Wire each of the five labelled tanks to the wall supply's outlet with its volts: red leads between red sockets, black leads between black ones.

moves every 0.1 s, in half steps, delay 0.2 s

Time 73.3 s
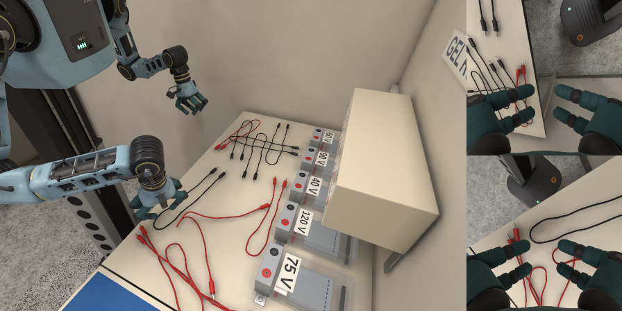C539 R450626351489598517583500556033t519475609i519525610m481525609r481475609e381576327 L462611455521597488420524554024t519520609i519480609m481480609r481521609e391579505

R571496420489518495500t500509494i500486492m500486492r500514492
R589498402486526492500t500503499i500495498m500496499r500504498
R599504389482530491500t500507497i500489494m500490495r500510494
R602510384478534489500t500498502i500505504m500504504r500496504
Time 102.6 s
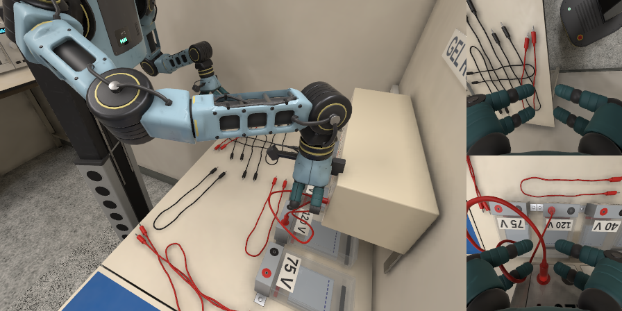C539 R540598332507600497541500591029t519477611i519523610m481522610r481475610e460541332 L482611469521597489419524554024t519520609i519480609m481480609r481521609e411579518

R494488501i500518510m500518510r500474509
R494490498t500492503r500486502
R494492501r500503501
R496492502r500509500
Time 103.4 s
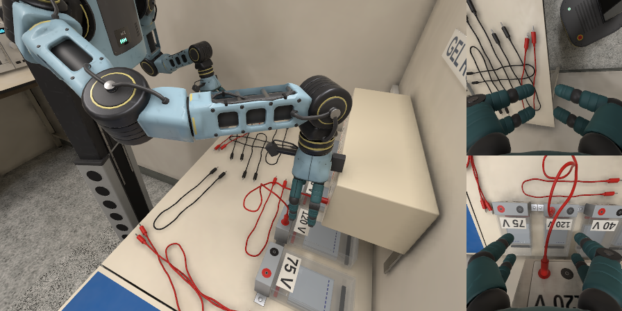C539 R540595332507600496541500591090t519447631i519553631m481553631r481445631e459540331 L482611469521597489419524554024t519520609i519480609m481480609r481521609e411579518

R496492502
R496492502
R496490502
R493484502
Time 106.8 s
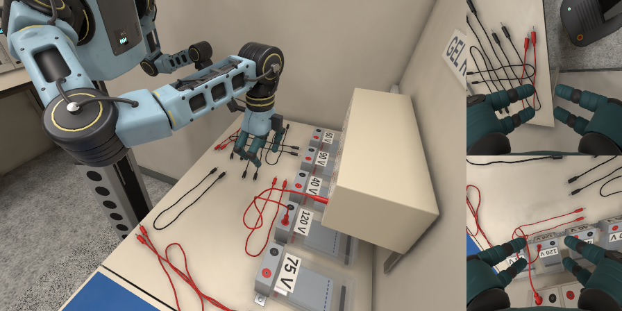C539 R517588361506600499565497576050t518469617i519535620m481536621r481466619e448544323 L482611469521597489419524554024t519520609i519480609m481480609r481521609e411579518

R507554605508576503500t500503498i500492497m500492496r500508497
R509556603505576504500t500504499i500497498m500497498r500503498
R509562603502574504500t500502500i500497499m500496499r500503499
R509568603502574504500t500503499i500496498m500497498r500503498
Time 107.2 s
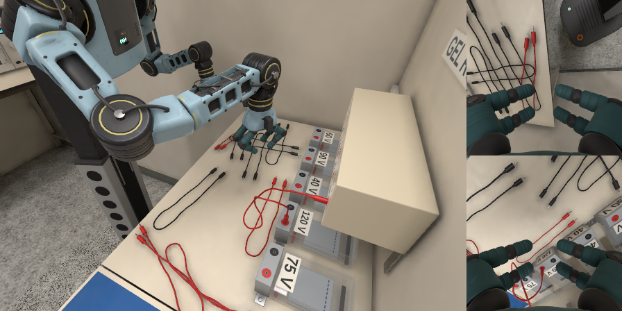C539 R518599381503600501594497535028t519478609i519522610m481523610r481478609e454552334 L482611469521597489419524554024t519520609i519480609m481480609r481521609e411579518

R508580600500570503500t500500501i500499500m500499500r500501500
R508594590499564502500t500500501i500499500m500499500
R505614561499550502500t500500501r500500501
R503630530500534500500
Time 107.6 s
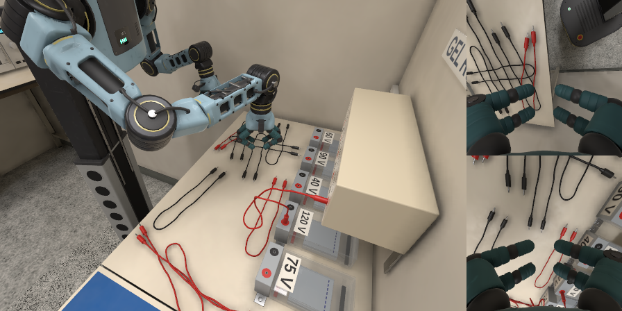C539 R520612399500600501600500492024t519480609i519520609m481521608r481480608e459559349 L482611469521597489419524554024t519520609i519480609m481480609r481521609e411579518

R501628506501520498500
R500608497500508497500
R498568496
R498532496
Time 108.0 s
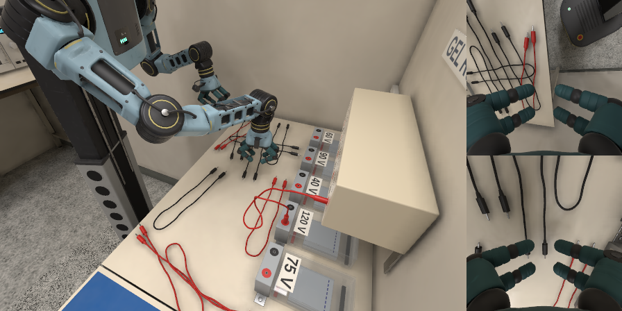C539 R521633405499600500596501472024t519480610i519520609m481520609r481480609e459564362 L482611469521597488419524554024t519520609i519480609m481480609r481521609e411579518

hold
hold
hold
hold
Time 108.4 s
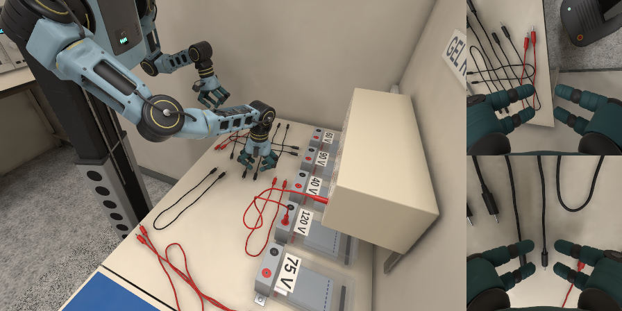C539 R521639405500600500596500472024t519480610i519520609m481520609r481480609e458565365 L482611469521597488419524554024t519520609i519480609m481480609r481521609e411579518

hold
hold
R500500497
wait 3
R498508503
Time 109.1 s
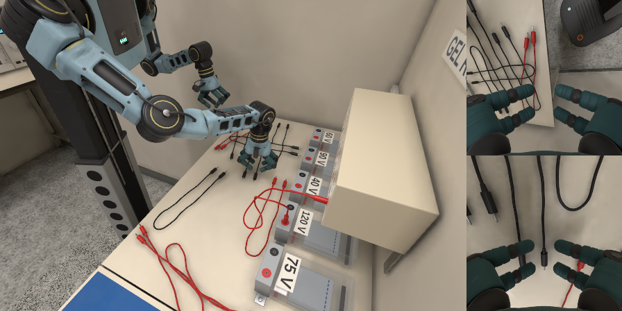C539 R521639404500600500596500472024t519480610i519520609m481520609r481480609e458565365 L482611469521597488419524554024t519520609i519480609m481480609r481521609e411579518

R498518506502498501500
R498528506
R499530502
R498528499
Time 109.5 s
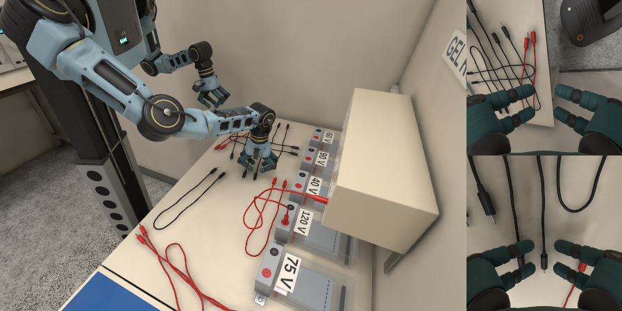C539 R521641405500600500596500473024t519480610i519520609m481520609r481480609e458565366 L482611469521597488419524554024t519520609i519480609m481480609r481521609e411579518

R498522499
R498514499
hold
Rt500499500
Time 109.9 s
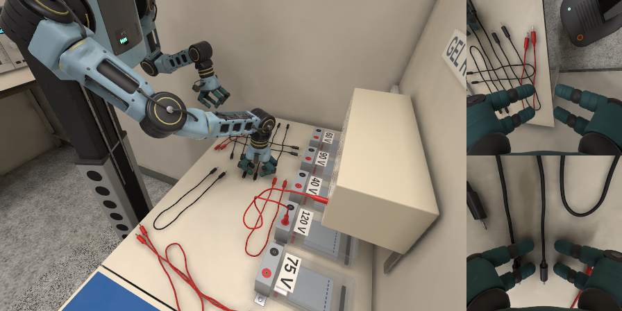C539 R521646405499600500596501473024t519480610i519520609m481520609r481480609e459565369 L482611469521597488419524554024t519520609i519480609m481480609r481521609e411579518

hold
Rm500500501
Rt500505500i500495500m500496500r500505500
R497506500
R497508500m500496500
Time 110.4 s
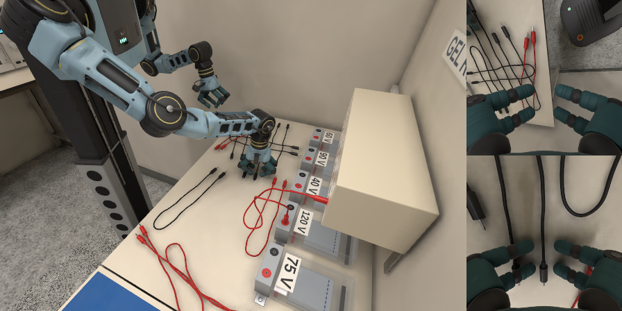C539 R521646405499600500596501473023t519480609i519520608m481520608r481480609e459565370 L482611469521597488419524554024t519520609i519480609m481480609r481521609e411579518

Rt500504501i500496501m500496501r500504501
R497508498t500504501i500496501m500496501r500504501
Rt500504501i500496501m500496501r500504501
Rt500504501i500496501m500496501r500504501
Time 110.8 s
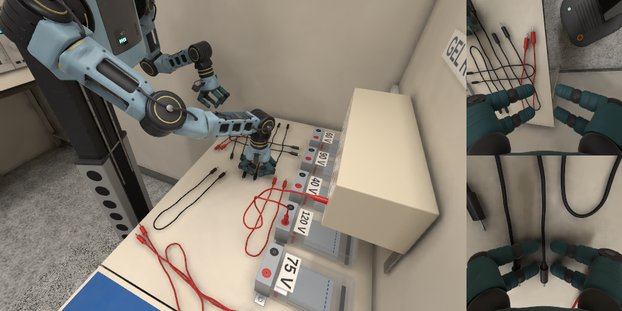C539 R521646405500600500596500473011t519487608i519514608m481515608r481486608e459565370 L482611469521597488419524554024t519520609i519480609m481480609r481521609e411579518

Rt500504501i500496501m500501501r500499501
Rt500504501i500496501
Rt500504501i500496501
Rt500504501i500496501
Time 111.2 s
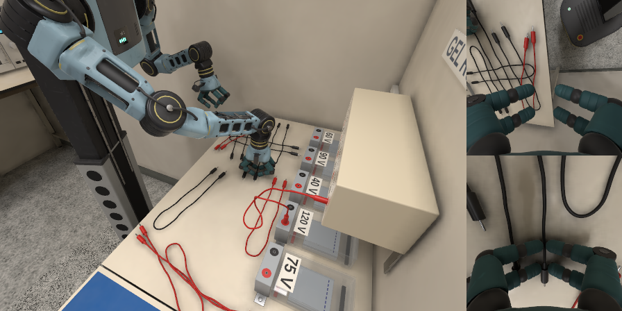C539 R521646405500600500596500473001t519492608i519509608m481513608r481488608e459565370 L482611469521597488419524554024t519520609i519480609m481480609r481521609e411579518

Rt500504501i500496501
Rt500503497i500495496m500495497r500505497
Rt500509491i500485487m500484488r500516488
Rt500514485i500478476m500477478r500523478
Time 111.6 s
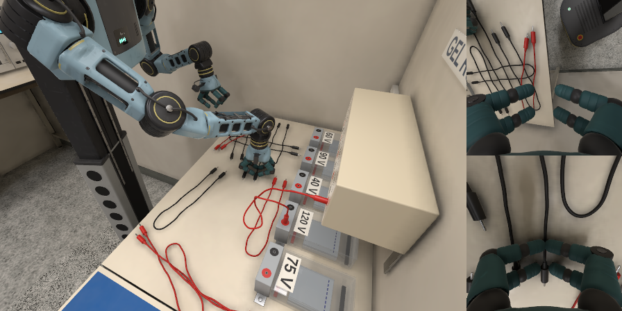C539 R521646405500600501596500473000t519494609i519508609m481514609r481487609e459565370 L482611469521597488419524554024t519520609i519480609m481480609r481521609e411579518

R497506498t500516484i500477475m500478477r500523476
Rt500515486i500478477m500479479r500522478
hold
R497500498501498498500
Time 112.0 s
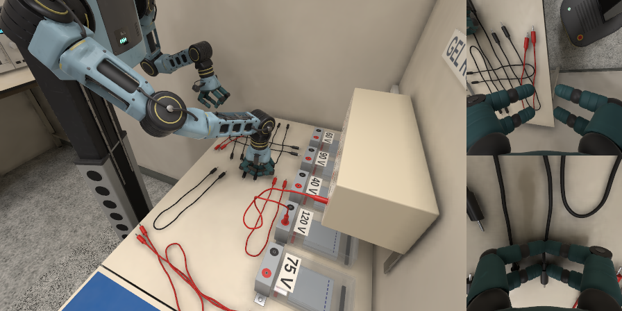C539 R521647405500600500596500473000t519496606i519506607m481510606r481490607e459565370 L482611469521597488419524554024t519520609i519480609m481480609r481521609e411579518

R494480498507492490500
R490456500513480479500e468514422
R480430500516462472500e457512394
R468420499516444467500e454502390
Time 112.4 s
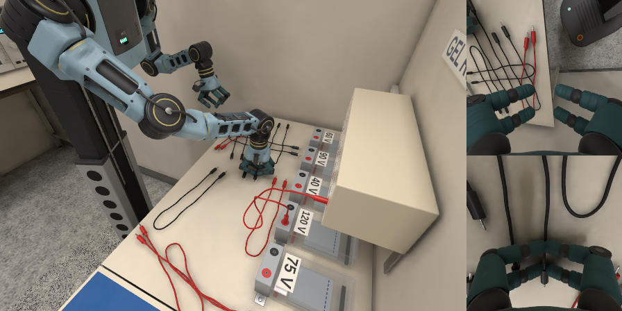C539 R521646405501600501597499475000t519496607i519506607m481510606r481490607e458566369 L482611469521597488419524554024t519520609i519480609m481480609r481521609e411579518

R460424498511428468500
R458436494504420471500
R460446490497416473500
R460454483493414475500
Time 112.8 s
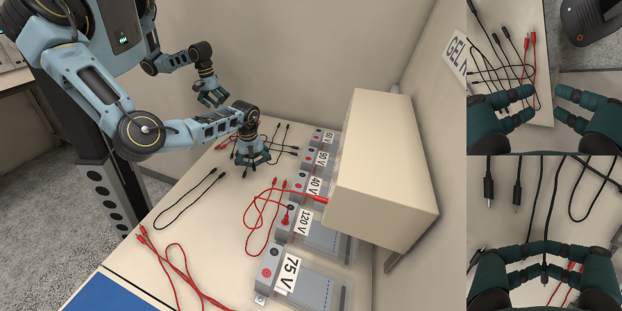C539 R517633405518597514598480507000t519496607i519506607m481510606r481490607e451567350 L482611469521597488419524554024t519520609i519480609m481480609r481521609e411579518

R465458477489414475500
R467462471486414475500
R473462463487416471500
R480462456490420466500
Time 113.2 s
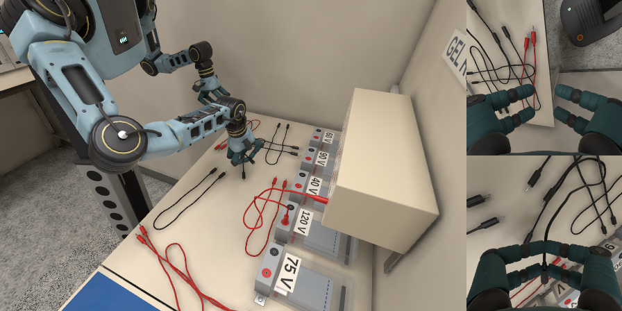C539 R511625403525595520578468554000t519496607i519506607m481510606r481490607e446563338 L482611469521597488419524554024t519520609i519480609m481480609r481521609e411579518

R493462448506434455500
R506464445522450447500
R519470447541478444500
R530476455556504444500
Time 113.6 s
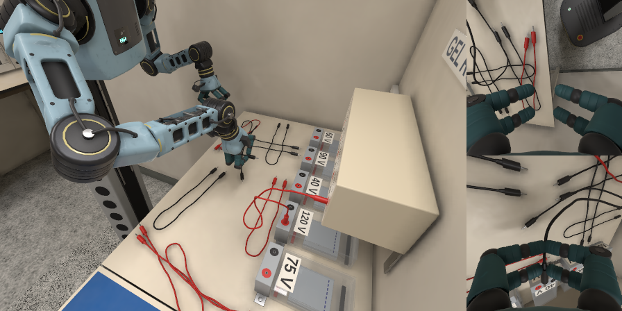C539 R509619396532590528543459581000t519496607i519506607m481510606r481490607e440556325 L482611469521597488419524554024t519520609i519480609m481480609r481521609e411579518

R537482463567526450500
R539486471572536453500
R539488477572540459500
R540488480573544464500
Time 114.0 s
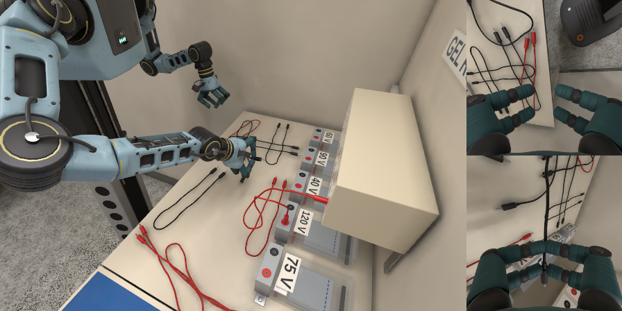C539 R515614388559560554520424562000t519496607i519506607m481510606r481490607e427550316 L482611469521597488419524554024t519520609i519480609m481480609r481521609e411579518

R540484480574548470500r500522477
R537484480575550476500
R534482478576550481500
R534480478578550485500
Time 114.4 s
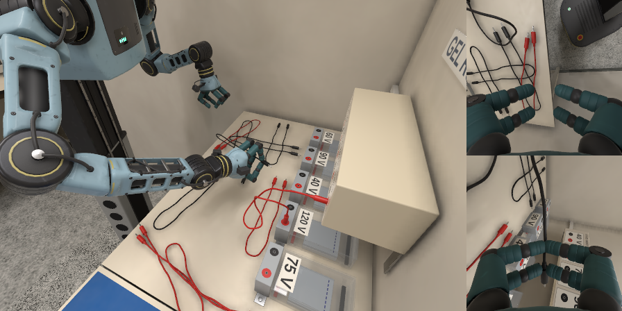C539 R522610385581522554513403520000t519496607i519506607m481510606r481490607e421558320 L482611469521597488419524554024t519520609i519480609m481480609r481521609e411579518

R533478475579550486500
R533478475578548488500
R531478471578548488500
R528480469578548488500
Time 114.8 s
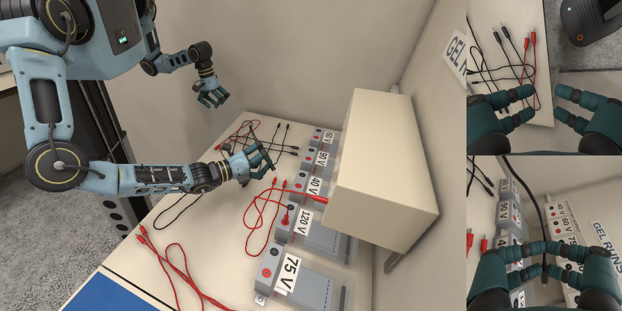C539 R529606380595494532503404473000t519496607i519506607m481510606r481490607e418569330 L482611469521597489419524554024t519520609i519480609m481480609r481521609e411579518

R526482465580548489500
R524484461580548489500
R523488455580548489500
R521494451580548489500e520524577
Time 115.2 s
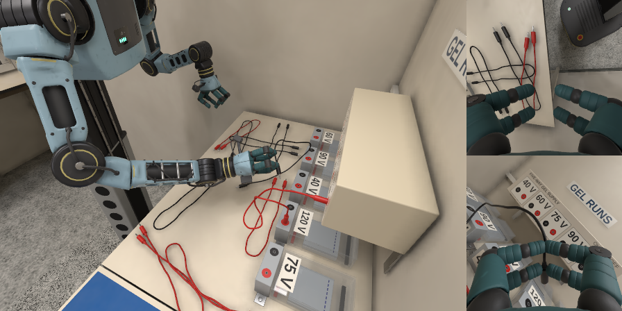C539 R534602373598480499485426435000t519496607i519506607m481510606r481490607e418577343 L482611469521597489419524554024t519520609i519480609m481480609r481521609e411579518

R519500447580546489500e525518571
R520506443578544488500
R521518438575542488500
R522532437572538490500
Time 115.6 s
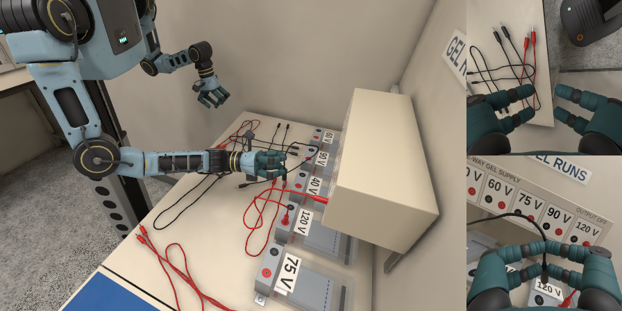C539 R538600364592483464460462416000t519496607i519506607m481510606r481490607e421582355 L482611469521597488419524554024t519520609i519480609m481480609r481521609e411579518

R520544445555528493500
R516552457536516499500
R511540475517508500500
hold
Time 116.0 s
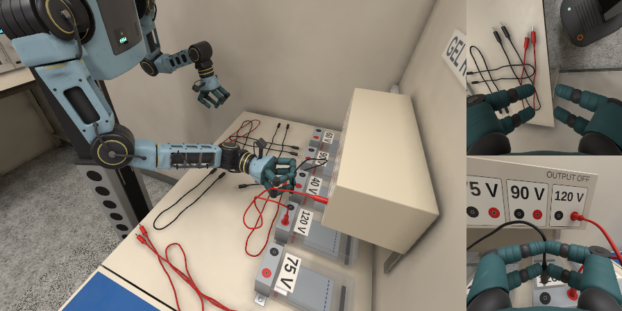C539 R542605354582495444443494418000t519496607i519506607m481510606r481490607e427582364 L482611469521597488419524554024t519520609i519480609m481480609r481521609e411579518

R500506497
hold
hold
R497508500506500502500
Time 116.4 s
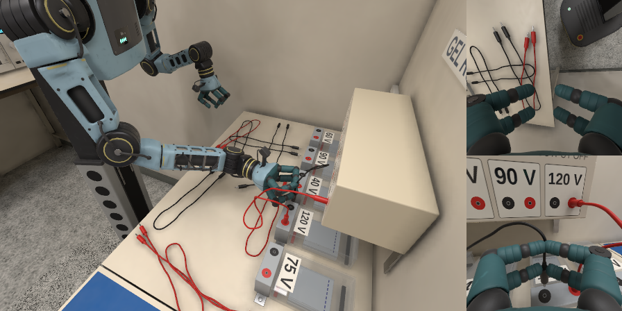C539 R543610350580499440440500420000t519496607i519506607m481510606r481490607e430582366 L482611469521597488419524554024t519520609i519480609m481480609r481521609e411579518

R497518500511500505500
R496524499
R496526499
R497522500
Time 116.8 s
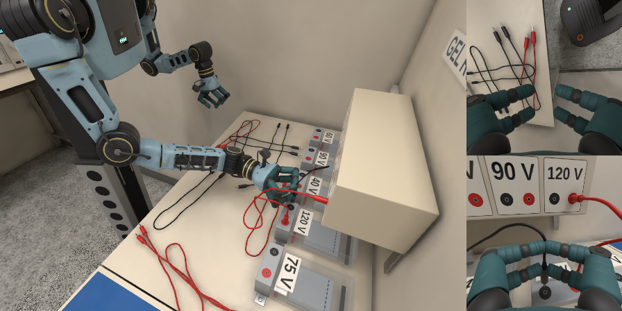C539 R543612350580503440440501420000t519496607i519506607m481510606r481490607e430582366 L482611469521597488419524554024t519520609i519480609m481480609r481521609e411579518

R497518500
hold
R497506500
hold
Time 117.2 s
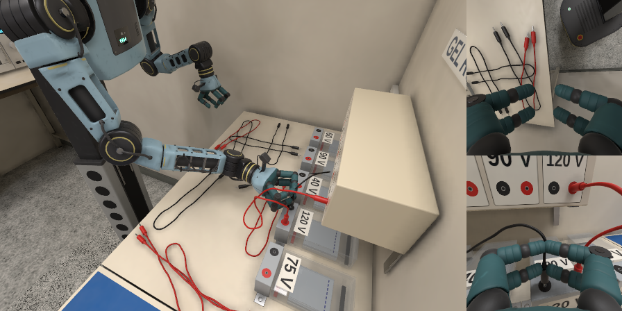C539 R543616350580504441440502420000t519496607i519506607m481510606r481490607e431581367 L482611469521597488419524554024t519520609i519480609m481480609r481521609e411579518

hold
hold
R498510499
R498518499
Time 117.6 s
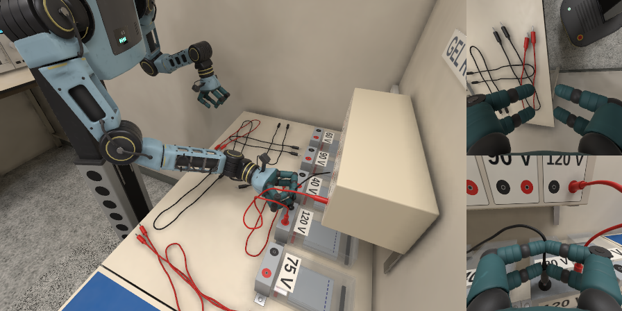C539 R543616350580504441440502420000t519496607i519506607m481510606r481490607e431581367 L482611469521597488419524554024t519520609i519480609m481480609r481521609e411579518

R498524499
R498526499
R500524497
hold
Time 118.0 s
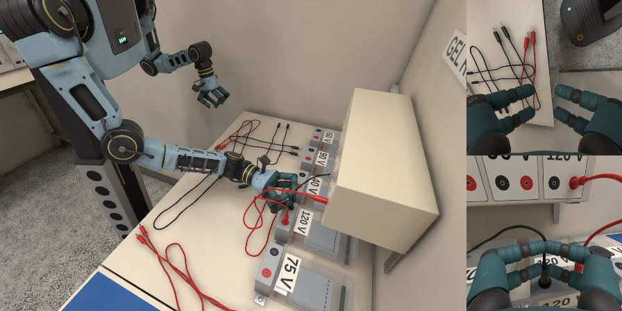C539 R543618350580504441440502420000t519496607i519506607m481510606r481490607e433581367 L482611469521597488419524554024t519520609i519480609m481480609r481521609e411579518

hold
hold
hold
R500508497t500512489i500481480m500481483r500520480
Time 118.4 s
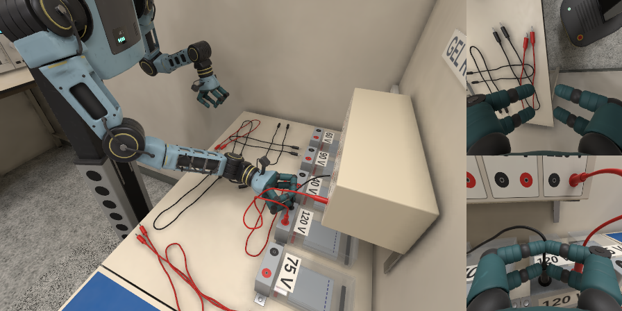C539 R543619350580504441441502420000t519496607i519506607m481510606r481490607e434580368 L482611469521597488419524554024t519520609i519480609m481480609r481521609e411579518

R498502499t500502496i500492492m500491493r500510491
R498500499t500489501i500508500m500505501r500496499
Rt500485502i500514502m500510503r500490501
Rt500484503i500517502m500511503r500489501
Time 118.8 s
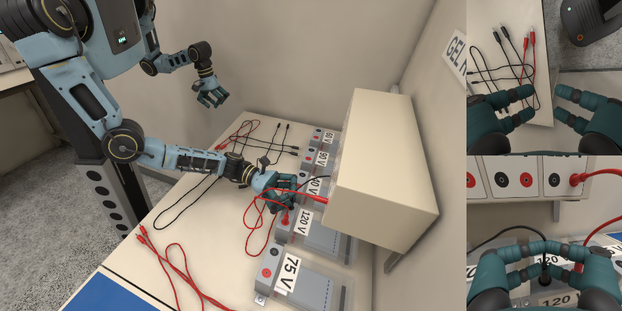C539 R543618350580505441441502420000t519495606i519506607m481510606r481489608e433581367 L482611469521597488419524554024t519520609i519480609m481480609r481521609e411579518

R498498499500500497500t500491502i500511502m500510503r500491502
Rt500497501i500505501m500504501r500496501
Rm500500501r500500501
Rt500501500i500499500m500499500
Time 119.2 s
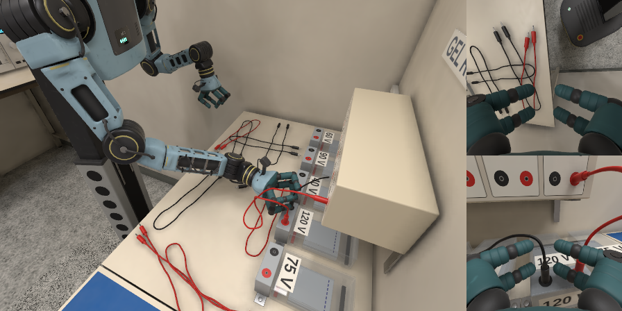C539 R543619350580504441441502420024t519479609i519520609m481520609r481480608e433581367 L483611469521597488419524554024t519520609i519480609m481480609r481521609e411579518

Rm500499500r500501500
Re496502512
R492498504
R475498517e471512523
R454492533500498500500e447516518
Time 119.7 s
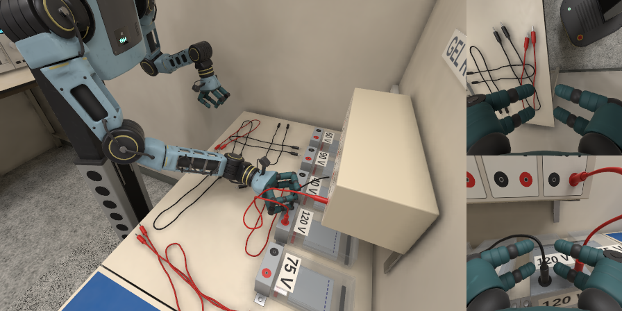C539 R543619350580504441441502420024t519480609i519520609m481521609r481480609e433581368 L482611469521597488419524554024t519520609i519480609m481480609r481521609e411579518

R431484551501494498500e418520514
R416472560505484496500e395516495
R420462555512462491500
R430454548517440490500
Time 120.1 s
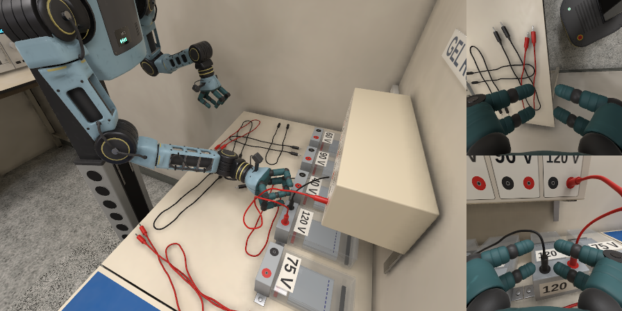C539 R537618355581504442442502419024t519480609i519520609m481521609r481480609e424584371 L482611469521597488419524554024t519520609i519480609m481480609r481521609e411579518

R442458542520424493500
R448466541521418498500
R449478542522416507500
R451490543520416517500
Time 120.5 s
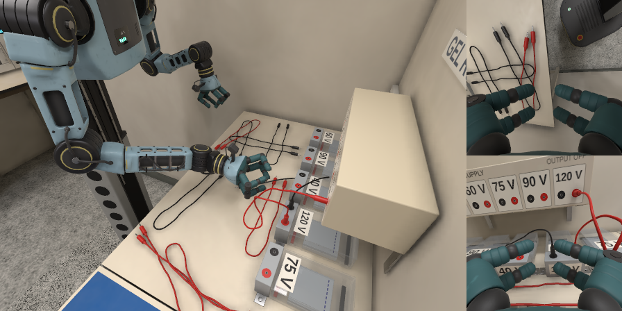C539 R526612363592505462461510408024t519480609i519520609m481521609r481480609e404583360 L482611469521597488419524554024t519520609i519480609m481480609r481521609e411579518

R451500546515418526500
R453508547510422537500
R454516546504428548500
R454518548499432556500
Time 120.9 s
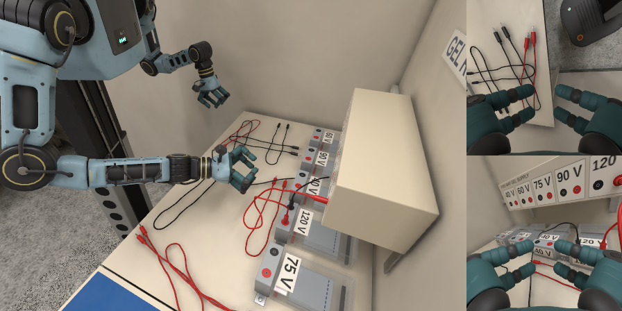C539 R517608372598513516512523403024t519480609i519520609m481520609r481480609e398573336 L482611469521597488419524554024t519520609i519480609m481480609r481521609e411579518

R454520548490440565500
R453524547481450570500
R454532543468464574500
R453534540461474573500
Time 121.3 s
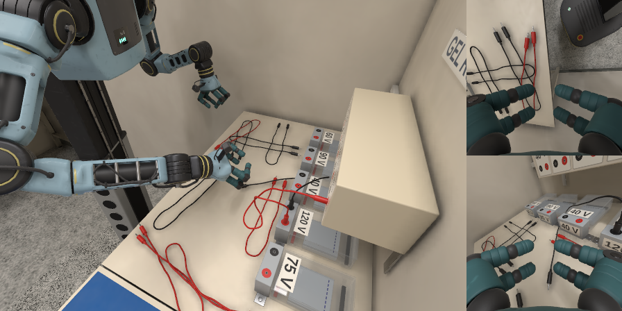C539 R509612382576539552542532415024t519480609i519520609m481520609r481480609e403562323 L482611469521597489419524554024t519520609i519480609m481480609r481521609e411579518

R452536539454486573500
R450538538448494571500
R449540539443502565500
R453546537437508558500
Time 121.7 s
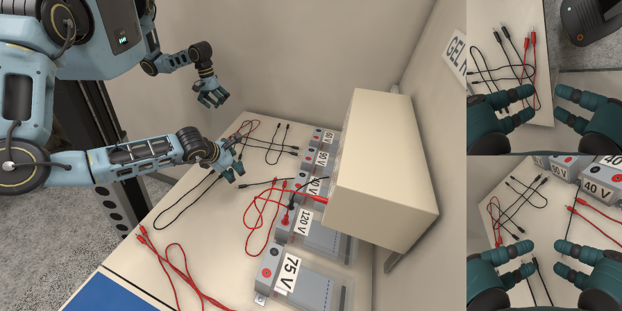C539 R500619389542575551543534416024t519480609i519520609m481521609r481480609e411565325 L482611469521597489419524554024t519520609i519480609m481480609r481521609e411579518

R465556531435516551500
R492560514438518544500
R543554485454512528500
R584544460475506514500
